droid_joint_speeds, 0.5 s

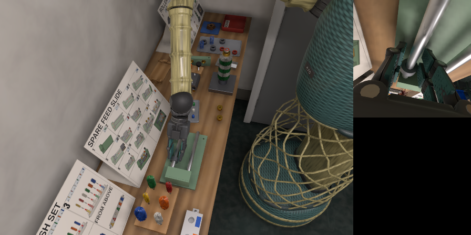R joints 104 19 47 107 -104 -23 28, 689 104 46, 18 45 -87, -93 36 0, 32. Torso joints 707. Base. Camera 694 617 1021, -2 -58 -82, -99 11 -5

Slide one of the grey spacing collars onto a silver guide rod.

[-0.03, -0.09, 0.04, -0.10, 0.11, -0.02, -0.06, 1.00, -0.001, 0.000, 0.000, 0.000]
